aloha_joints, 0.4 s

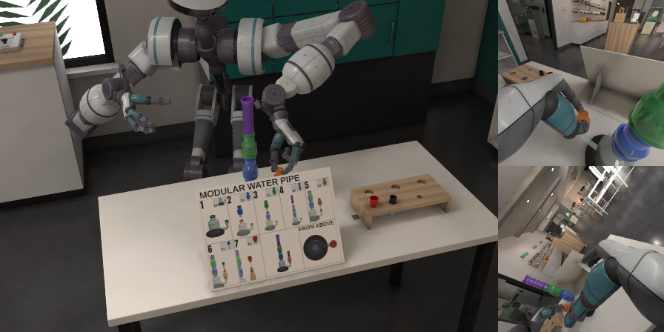R joints 67 45 -19 133 56 -50 105, 674 -65 1070, 14 98 -11, 98 -16 -13, 119, tips 21 -14 152, 30 130 154, 6 130 155. L joints -5 122 30 123 51 -64 149, 762 369 923, 49 -25 -84, -42 -90 2, 10, tips 22 -36 153, 24 -78 155, 9 -56 78. Torso joints 289. Base. Camera 2367 525 1979, -83 -14 -54, -14 99 -4
[-0.092, 2.127, 0.528, 2.142, 0.884, -1.118, 2.605, 0.09, 0.022, -0.036, 0.153, 0.024, -0.078, 0.155, 0.009, -0.056, 0.078, 1.174, 0.782, -0.328, 2.326, 0.980, -0.880, 1.835, 1.00, 0.021, -0.014, 0.152, 0.030, 0.130, 0.154, 0.006, 0.130, 0.155, 0.289, 0.000, 0.000, 0.000]

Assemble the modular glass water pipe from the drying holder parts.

[-0.090, 2.127, 0.529, 2.142, 0.887, -1.119, 2.603, 0.15, 0.022, -0.030, 0.153, 0.023, -0.084, 0.155, 0.009, -0.056, 0.080, 1.174, 0.782, -0.328, 2.326, 0.980, -0.880, 1.836, 1.00, 0.021, -0.014, 0.152, 0.030, 0.130, 0.154, 0.006, 0.130, 0.155, 0.289, 0.000, 0.000, 0.000]
